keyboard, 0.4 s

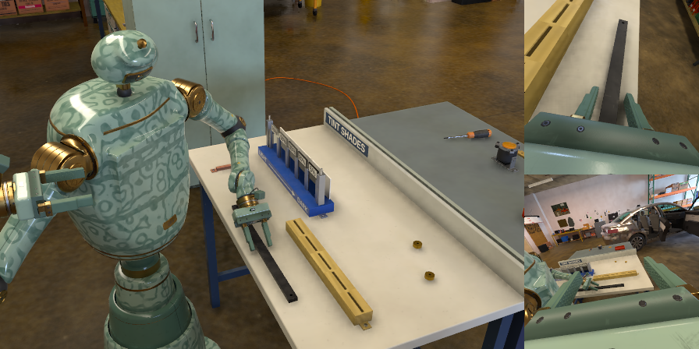R -365 547 886, 91 7 40, 41 -3 -91, 110. L -22 1006 1277, 28 65 -71, -93 0 -37, 46. Base. Camera 1025, -1 51 86, 100 2 0

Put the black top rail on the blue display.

L> f2 x40
